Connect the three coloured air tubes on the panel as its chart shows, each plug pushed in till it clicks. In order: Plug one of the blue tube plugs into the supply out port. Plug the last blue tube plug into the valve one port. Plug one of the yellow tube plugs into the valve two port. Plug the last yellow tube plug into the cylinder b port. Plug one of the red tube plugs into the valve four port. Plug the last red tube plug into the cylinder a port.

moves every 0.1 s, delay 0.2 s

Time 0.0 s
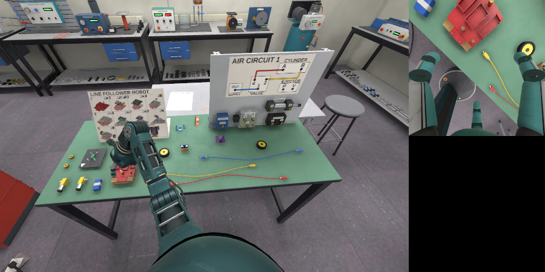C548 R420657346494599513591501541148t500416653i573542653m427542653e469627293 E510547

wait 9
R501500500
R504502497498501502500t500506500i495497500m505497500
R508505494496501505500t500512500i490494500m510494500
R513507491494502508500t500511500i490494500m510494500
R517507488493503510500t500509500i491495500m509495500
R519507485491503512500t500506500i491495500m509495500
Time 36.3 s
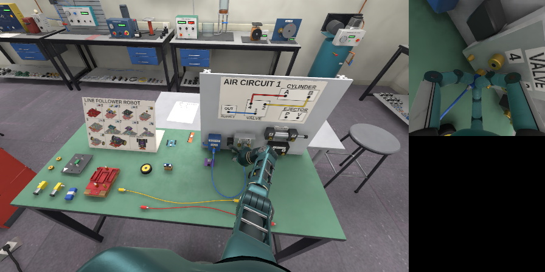C546 R550681390508567574590463524007t500485637i505503632m487507636e532626294 E541546

Rt500515488i498499503m517488483
R500500504t500505496i499499501m506495495
R500500501t500499500i500500501m500500501
R501500500i501501500m499501500
Rt500498500i502501500m498501500
R500501498t500497500i503502500m497501500
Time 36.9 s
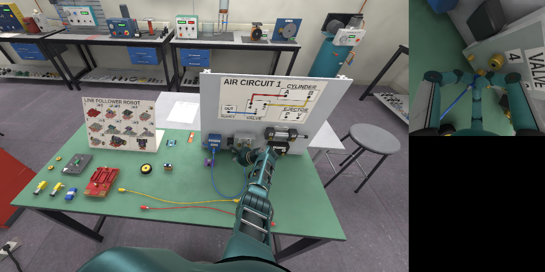C546 R550681389508567574590463524008t500484637i505503632m487507637e532626293 E541546

R501500496t500494500i507504501m495503500
Rt500489500i514508503m491505500
R500500499t500493500i513508504m493504500
Rt500497500
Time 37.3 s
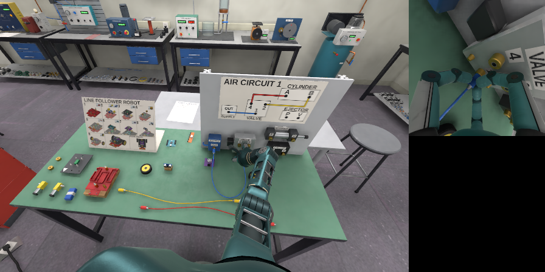C546 R551681388508567574590462524015t500480637i508505632m484509637e532627291 E541546

Rt500501500i505503502
R499499501i504503502
Ri505503502
R500499497
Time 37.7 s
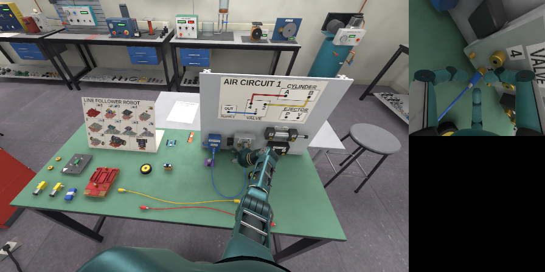C546 R551681388508567574590463524033t500474637i519511635m478513637e532628291 E541546

R501497492i505503502
R500493485
R498490479i499500500
R497487473501501500500
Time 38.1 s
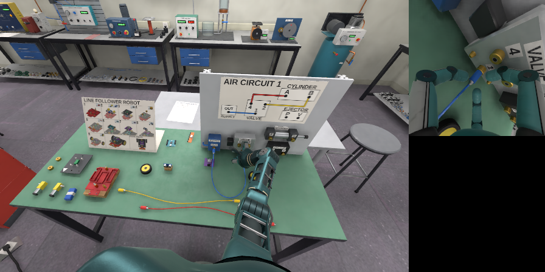C546 R551680386508567574590462524036t500474637i524514637m478513637e531629289 E541546

R496485470502503499500
R494487470501509499500
R492489473500514500500
R491490476499518501500
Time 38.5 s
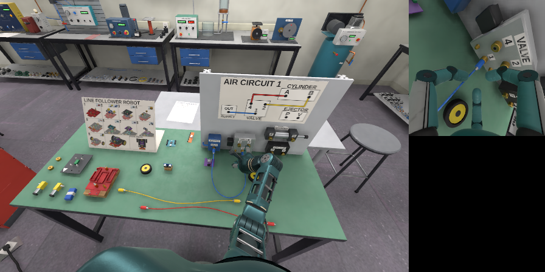C546 R549675374511565575590461520035t500474637i523513637m478513637e527638279 E541546

R491491478498519501500
R491492478498519501500
R490493478498519501500
R489494479498520502500
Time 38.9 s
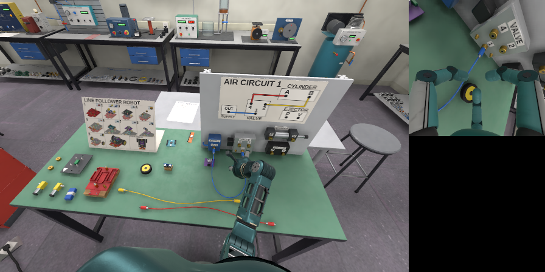C546 R546671364529567568593463498035t500474637i523513637m478513637e520645269 E541546

R488494479498520503500
R487495479499519503500
R486496479499519503500
R486497479498519503500
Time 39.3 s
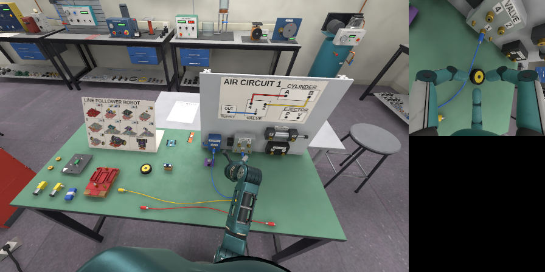C546 R542668355544570556590465473035t500474637i523513637m478513637e513649262 E541546

R485497479499519503500
R484499480499519503500
R483500480499519504500
R483501481499519504500
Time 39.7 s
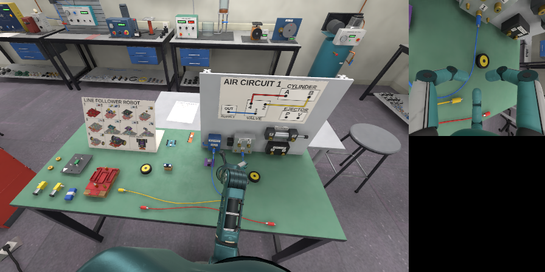C546 R536667346554573542581468450035t500474637i523513637m478513637e508650257 E541546

R483503481499519504500
R484505481498519504500
R485507481498520504500
R488510482498520503500
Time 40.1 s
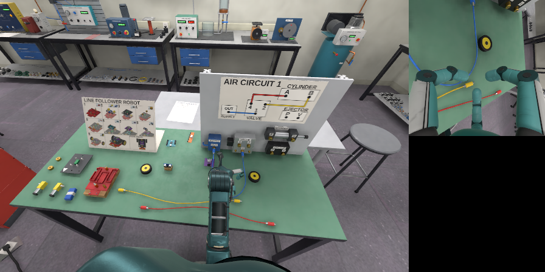C546 R529668337559577525566472431035t500474637i523513637m478513637e505651254 E541546

R491514484498519503500
R495516488498517502500
R498517492498514502500
R501517495498510501500
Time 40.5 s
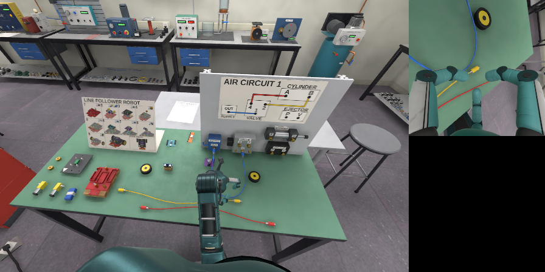C546 R525673330560580506546472416035t500474637i523513637m478513637e503651252 E541546

R503516497499506501500
R503511498499503500500
hold
hold
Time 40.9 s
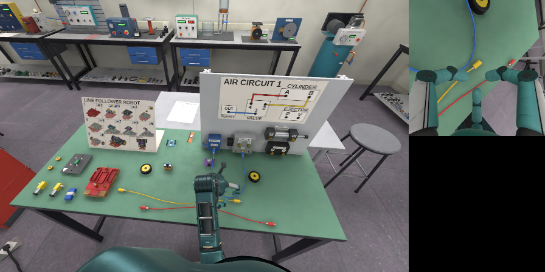C546 R525679327559581496535471411035t500474637i523513637m478513637e503651252 E541546

hold
R513504500
R527509499500501500500
R535511497
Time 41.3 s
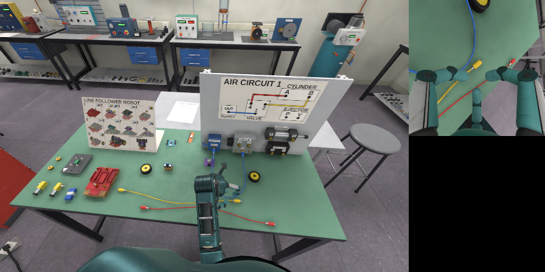C546 R525680327559581496534470411035t500474637i523513637m478513637e503651252 E541546

R534511497500501500500
R534511497500501500500
R533511498500502500500
R533511498
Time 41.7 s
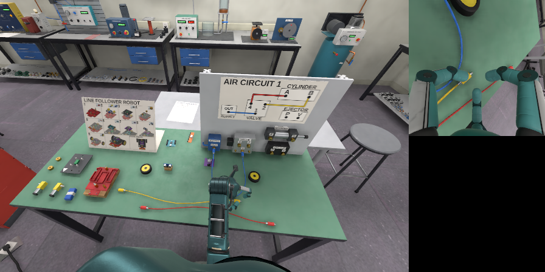C546 R539684326559581495533470410035t500474637i523513637m478513637e505652251 E541546

R531510498501501500500
R520511498
R507511499
R497509500
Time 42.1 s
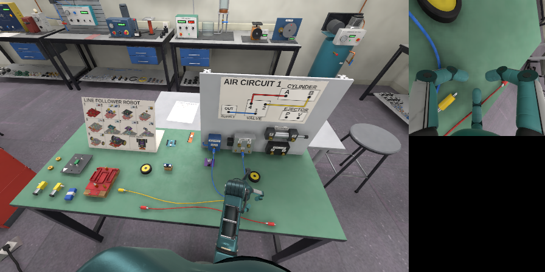C546 R552689325558581494531471410035t500474637i523513637m478513637e507652251 E541546

R491505501m501500499
R479503502t500502499i496498498m504498498
R469502503t500504497i493496496m506496496
R466502503t500506497i491495495m509495495
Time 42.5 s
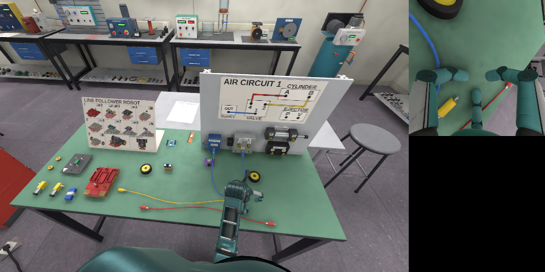C546 R551692325558581494531471410035t500475637i522513637m478513636e507652250 E541546

R469502503t500505498i493496496m507496496
R478502502t500504499i495497498m505497498
R487501501t500503500m503498500
R495501500t500504500i497498500m503498500
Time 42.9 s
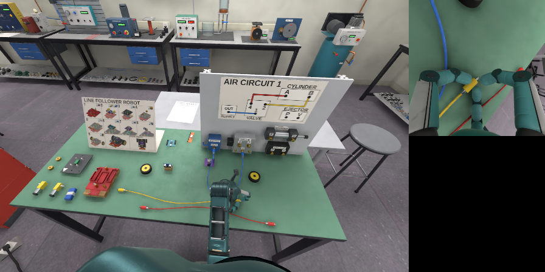C546 R538693327559581494531471410017t500481633i514508632m486508632e505652249 E541546

R499501500t500505499i497498500m504498499
R500500500t500505498i497498500m505497499 B500500500
Rt500506498i497498500
hold
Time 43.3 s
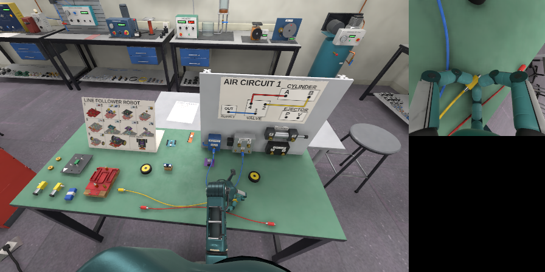C546 R535693327558581494531471410013t500482635i510506632m487508633e504652249 E541546

Rt500505498i500500501m505497498
Rt500504498i501501501m504498498
R501499501t500499499i506504503m499500500
R500498501t500493501i511507504m494504501
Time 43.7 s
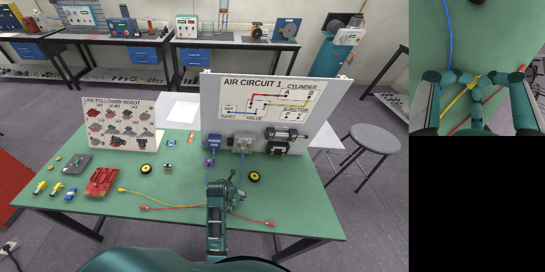C546 R535693327558581494531471410011t500483636i508505632m487508635e505652249 E541546

R500498501t500491502i512507504m491505502
R500497500t500493501i509505502
R500496500
R497494500
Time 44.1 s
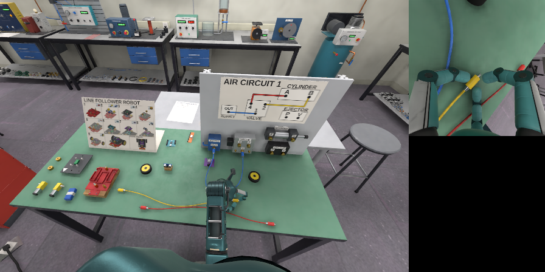C546 R535692327558581494531471410029t500476637i519511636m481511636e504652250 E541546

R492489501
R487484501
R484482502
R484482502
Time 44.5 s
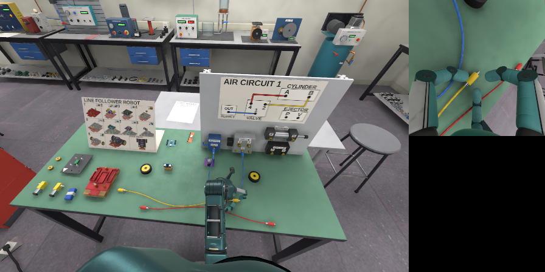C546 R533688327558581494531471410034t500474637i522513636m478513637e504652250 E541546

R485482502
R488485501
R494492500
R498498500
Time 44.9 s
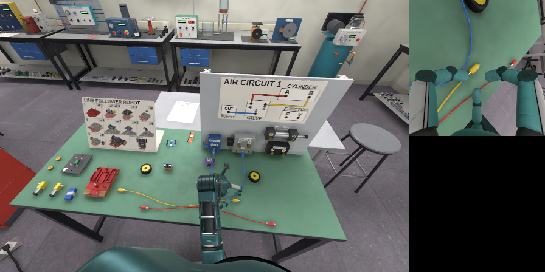C546 R527681328558581494531471410035t500474637i522513636m478513637e503651253 E541546

hold
hold
R513505499500499500500
R525509499
R531511498500498500500
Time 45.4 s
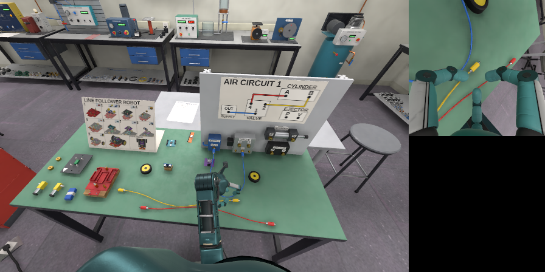C546 R526680328558581494531471410035t500474637i522513636m478513637e503651254 E541546

R531511499500498500500
R531511499500498500500
R530511499500498500500
R530511499500498500500
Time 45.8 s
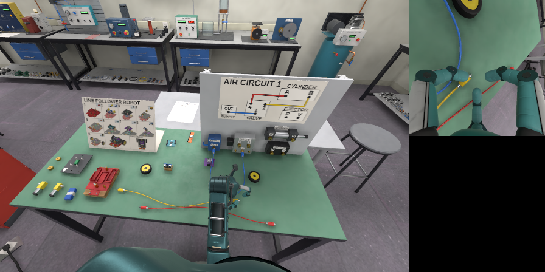C546 R539684328558581495534471410035t500474637i522513636m478513637e505651252 E541546

R528511498500498499500
R518511499
R506511499500499500500
R497508500
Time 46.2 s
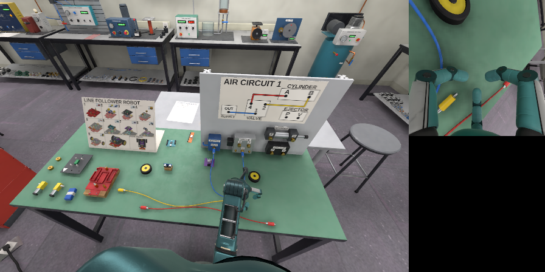C546 R551689327559581497536470411035t500474637i522513636m478513637e507652251 E541546

R491506500t500501500m501500500
R480503501t500502500i499499500
R469502501t500503500i498499500m502499500
R465503501t500501500i498499499m501499499
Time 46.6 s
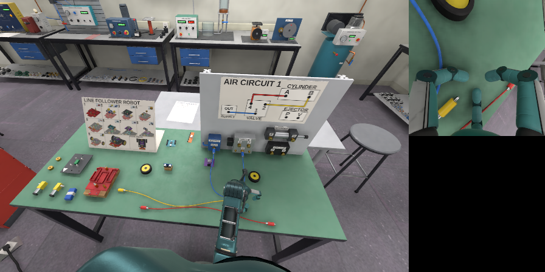C546 R549692327559581497536471412033t500476636i522513636m478512637e507652250 E541546

R469503501t500503498i495497497m505497497
R477503501t500505498i492495496m508496496
R486503500t500505498i492496496m507496496
Rt500504499m506497498
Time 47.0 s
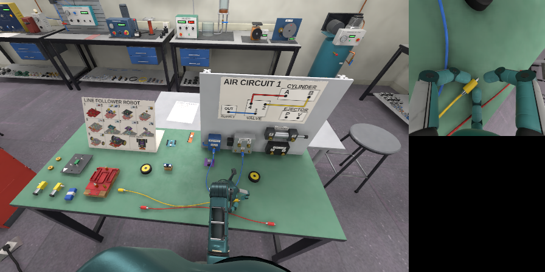C546 R536692328559581498536471412025t500479635i518511635m482510634e505652249 E541546

R498501499t500504499i496498498m505497498
Ri497498500
Rt500505498i497498500m505497498
Rt500506498m506497498
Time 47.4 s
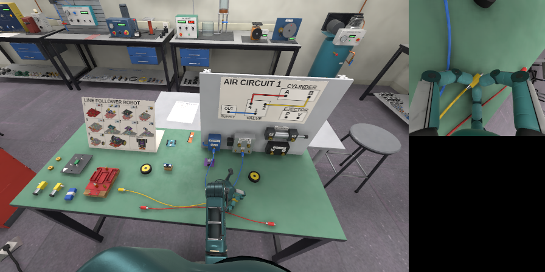C546 R534693328559581497536471412014t500482635i511507631m487508633e504652249 E541546

Ri498499500
Rt500507497i498499500m507496497
hold
Rt500508496i498499499m507496496
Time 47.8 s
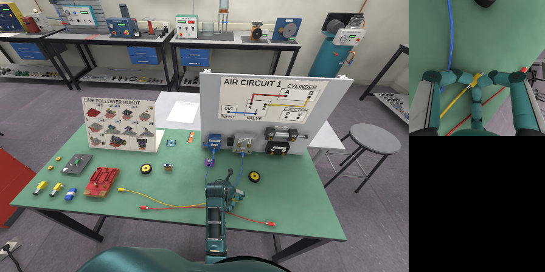C546 R534693328559581497536471412011t500483636i509505632m487507634e504652249 E541546

hold
hold
R501495501501500500500i499499500m508495496
R502487502502500499500
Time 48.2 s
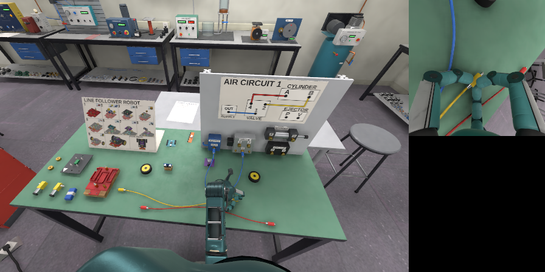C546 R534693328559581497537471412010t500484637i507504631m487507635e504652249 E541546

R503476506503499498500t500507496i500500501m508496496
R504468508503496498500t500505497i503502502m505497497
R504467510503490498500t500504498i503502503m504498498
R505471510502485497500
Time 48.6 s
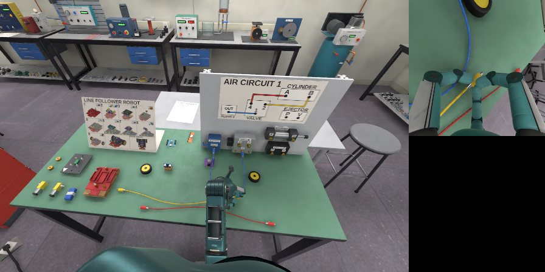C546 R535686329560580500537473411009t500484637i506504632m487508636e504652249 E541546

R507475511501482496500
R508478512501481496500m505497497
R509481515501481496500t500504497i500500499m506497496
R510483516501481496500t500505497i499499499m507496496
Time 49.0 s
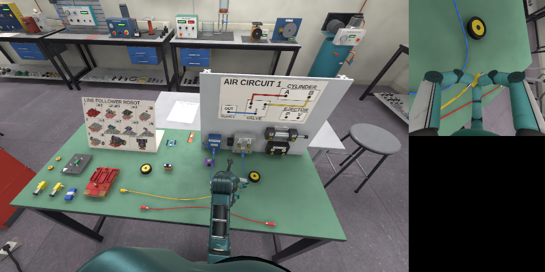C546 R537674334561577516555473421011t500485637i509505634m487508637e505652251 E541546

R512486519501481496500m507496495
R513489520501482496500t500504498i501500501m505497497
R514493521500482496500m505497496
R514496522500481496500t500505497i499500500m506497495
